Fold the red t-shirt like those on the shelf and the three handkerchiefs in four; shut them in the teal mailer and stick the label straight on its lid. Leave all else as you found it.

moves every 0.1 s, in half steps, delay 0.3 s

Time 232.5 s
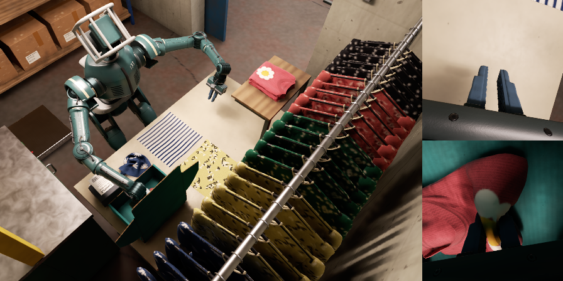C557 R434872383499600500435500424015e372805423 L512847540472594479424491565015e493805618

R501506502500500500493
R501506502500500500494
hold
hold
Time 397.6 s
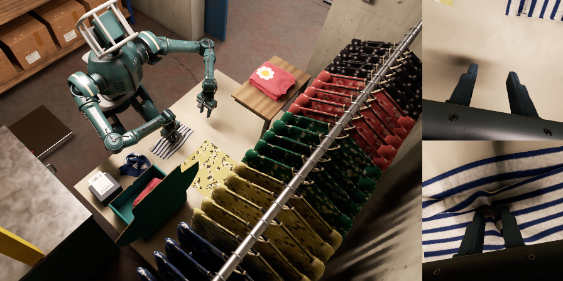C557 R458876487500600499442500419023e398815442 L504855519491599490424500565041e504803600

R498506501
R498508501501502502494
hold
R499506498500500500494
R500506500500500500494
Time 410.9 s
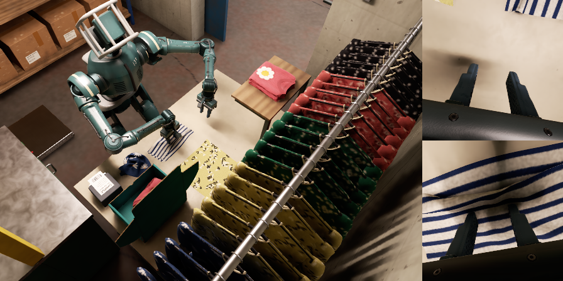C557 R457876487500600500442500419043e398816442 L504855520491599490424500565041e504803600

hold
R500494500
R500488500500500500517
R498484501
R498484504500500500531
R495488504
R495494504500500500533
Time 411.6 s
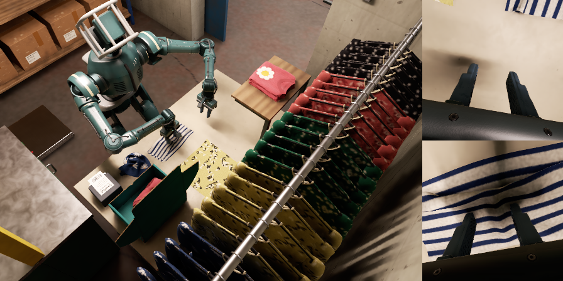C557 R457874488500600500442500419058e398815442 L504855520491599490424500565041e504803600

R495500504
R497502503
R498506501
R498506501
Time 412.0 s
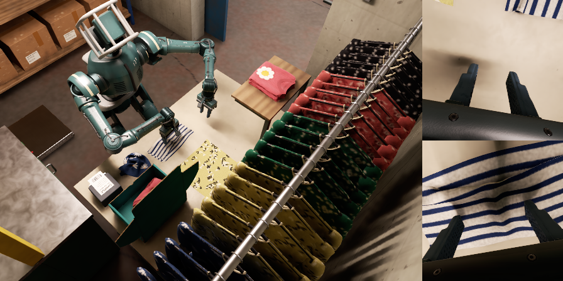C557 R456873488500600500442500419094e398814442 L504855519491599490424500565041e504803600

hold
R500502500
hold
hold
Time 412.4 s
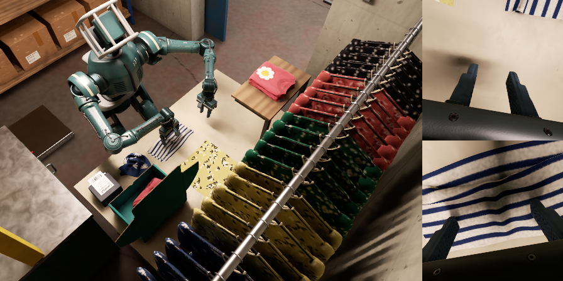C557 R456874489500600500442500419100e398815442 L504855520491599490424500565041e504803600

hold
R495502494
R491504489500498500500
R491508492
R496508498
R500508500
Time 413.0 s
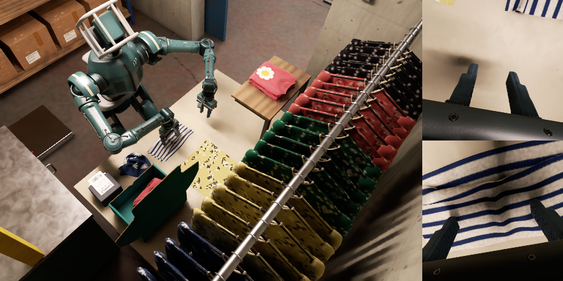C557 R455874488500600500442500419100e397815441 L504855520491599490424500565041e504803600

R503510500
R500510500
R500508500
R500508500
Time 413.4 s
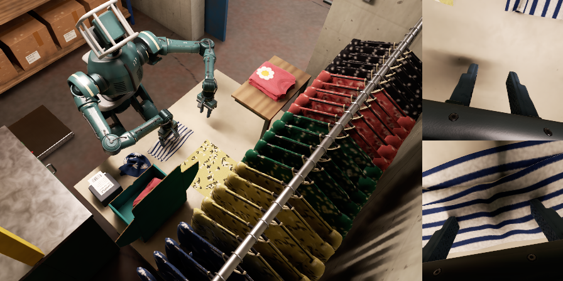C557 R455876487500600500442500418100e396816441 L504855520491599490424500565041e504803600

hold
hold
R500508500503500500492
hold
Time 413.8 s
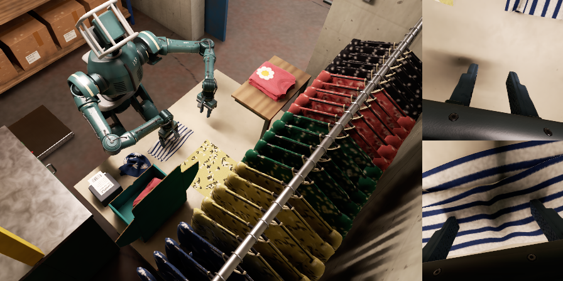C557 R455876487500600500442500418100e396816441 L504855520491599490424500565041e504803600

hold
hold
R498508501502500499493
hold
hold
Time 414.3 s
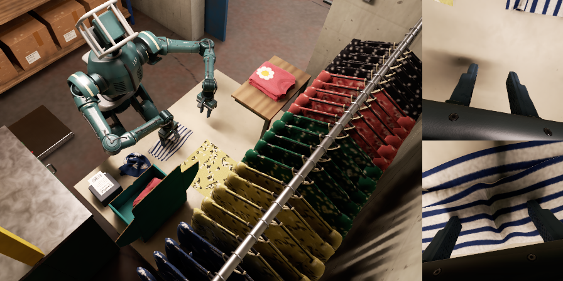C557 R455876487499600500442500418092e396816441 L504855520491599490424500565041e504803600

hold
R500508503502500499492
hold
hold
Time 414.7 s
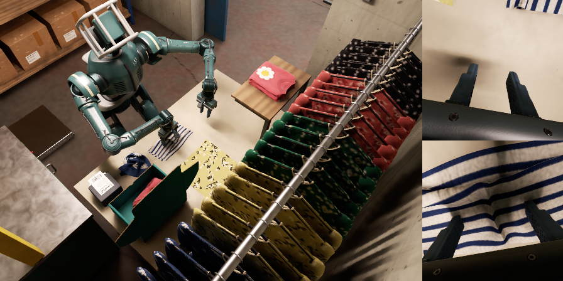C557 R455876487500600500442500418085e396816441 L504855520491599490424500565041e504803600

hold
R498506501503500500493
hold
R500508500
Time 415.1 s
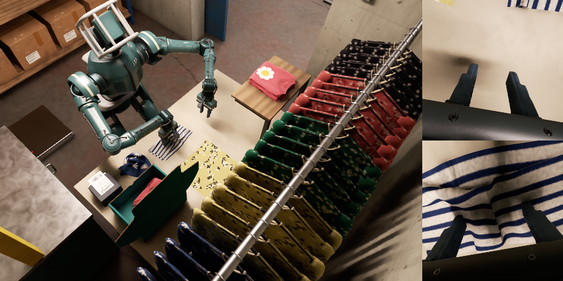C557 R455876487500600500442500418078e396816441 L504855520491599490424500565041e504803600

hold
R498508501502500499493
hold
hold
hold
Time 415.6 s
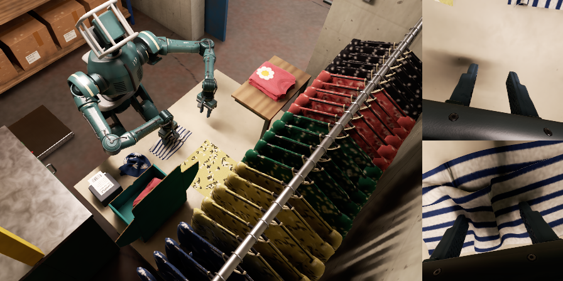C557 R455876487500600500442500418067e396816441 L504855520491599490424500565041e504803600

R500508503502500499492
hold
hold
hold
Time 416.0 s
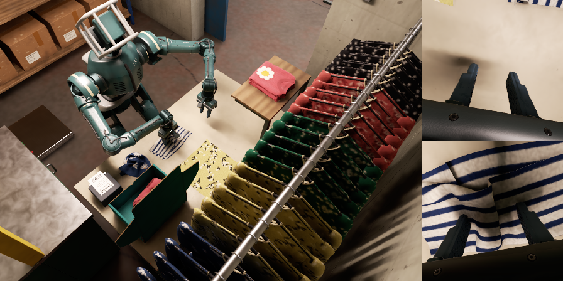C557 R455876487500600500442500418060e396816441 L504855520491599490424500565041e504803600

R500508500503500500493
hold
hold
hold
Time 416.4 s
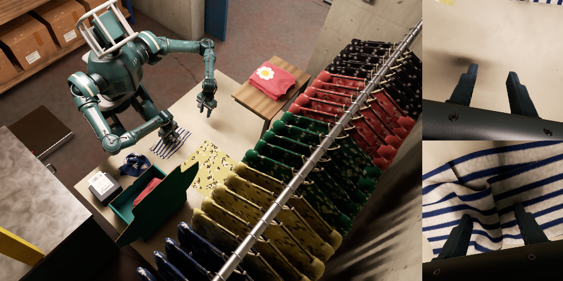C557 R455876487500600500442500418050e396816441 L504855520491599490424500565041e504803600

hold
hold
R500508503500500500493
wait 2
R499506498502500499500
R499508498502500499492
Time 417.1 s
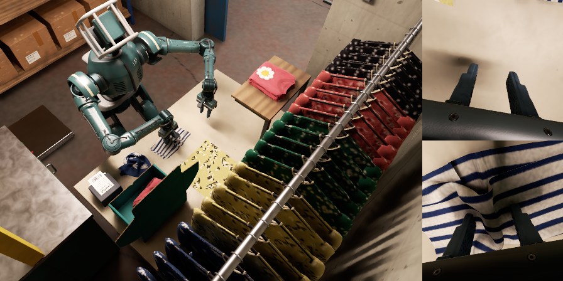C557 R455876487500600500442500418044e396816441 L504855520491599490424500565041e504803600

R500508500
hold
hold
R498508501500500500493
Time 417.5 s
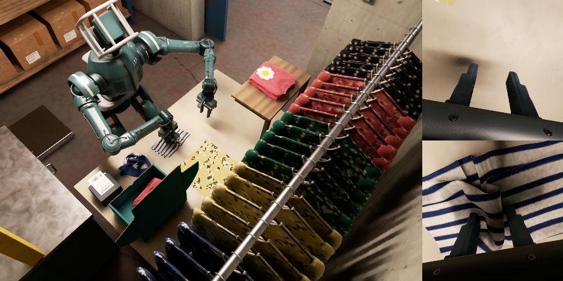C557 R455876487500600500442500418036e396816441 L504855520491599490424500565041e504803600

hold
hold
hold
R498508501503500500493
hold
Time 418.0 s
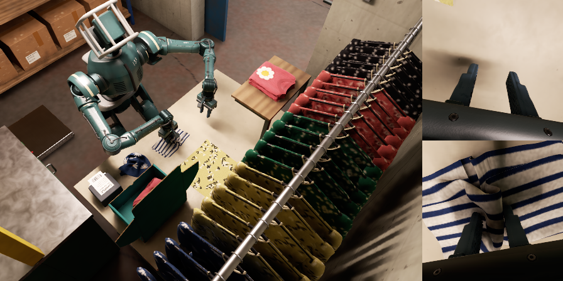C557 R455876487500600500442500418029e396816441 L504855520491599490424500565041e504803600

hold
hold
R500508500500500500492
hold
hold
